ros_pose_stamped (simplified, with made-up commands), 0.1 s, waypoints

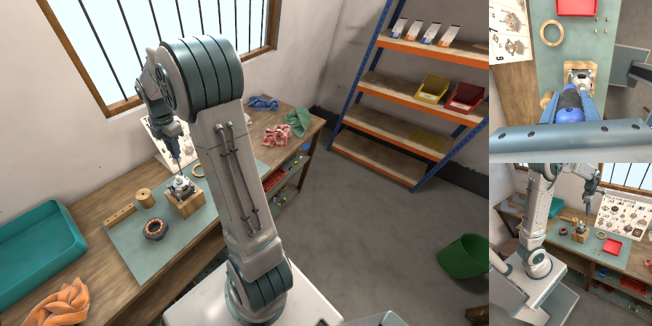R 550 -36 295, -1 0 -100, -97 -24 0, 31. Base. Camera -15 99 781, 53 -43 -73, -63 -77 0
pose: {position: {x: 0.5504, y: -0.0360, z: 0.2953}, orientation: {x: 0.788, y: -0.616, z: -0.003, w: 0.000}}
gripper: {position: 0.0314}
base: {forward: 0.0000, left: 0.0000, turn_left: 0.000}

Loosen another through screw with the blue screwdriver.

pose: {position: {x: 0.5508, y: -0.0354, z: 0.2957}, orientation: {x: 0.886, y: -0.463, z: -0.001, w: -0.001}}
gripper: {position: 0.0002}
base: {forward: 0.0001, left: 0.0000, turn_left: 0.000}
